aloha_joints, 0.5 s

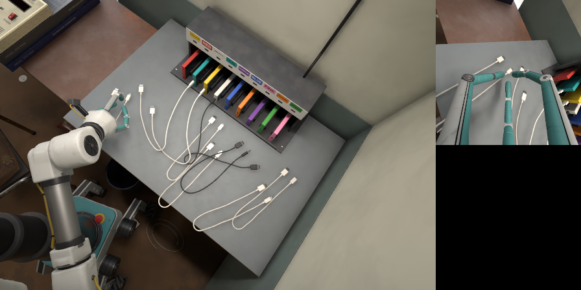R joints -18 17 -30 130 -11 -62 99, 458 -104 54, 70 19 -69, 39 -91 15, 19, tips 0 -16 200, 14 8 200, -14 8 200. Torso joints 464. Base. Camera 180 -464 841, 32 3 -95, 33 -94 8
[-0.311, 0.297, -0.516, 2.269, -0.192, -1.082, 1.736, 0.11, 0.000, -0.016, 0.200, 0.014, 0.008, 0.200, -0.014, 0.008, 0.200, 0.464, 0.000, 0.000, 0.000]

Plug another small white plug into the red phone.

[-0.260, 0.279, -0.511, 2.215, -0.172, -1.080, 1.734, 0.07, 0.000, -0.014, 0.200, 0.012, 0.007, 0.200, -0.012, 0.006, 0.200, 0.464, 0.000, 0.000, 0.000]
